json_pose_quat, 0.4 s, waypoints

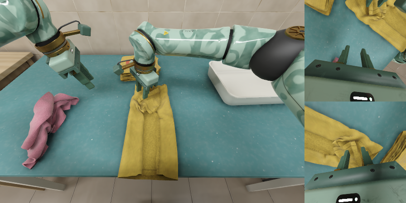R 576 42 74, 7 12 -99, 80 59 12, 35. L 547 215 156, 14 -23 -96, -94 -35 -5, 35. Base. Head 0 49. Camera 225 0 417, 66 0 -75, 0 -100 0
{"right": {"position": [0.576, 0.042, 0.074], "rotation": [0.004, 0.446, 0.893, 0.068], "gripper": 0.035}, "left": {"position": [0.547, 0.215, 0.156], "rotation": [0.055, 0.813, -0.567, 0.121], "gripper": 0.035}, "base": [0.000, 0.000, 0.000], "head": [-0.001, 0.851]}

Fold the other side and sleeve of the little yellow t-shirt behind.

{"right": {"position": [0.577, 0.042, 0.071], "rotation": [0.005, 0.446, 0.892, 0.069]}, "left": {"position": [0.546, 0.215, 0.157], "rotation": [0.055, 0.813, -0.568, 0.121]}, "head": [-0.002, 0.851]}
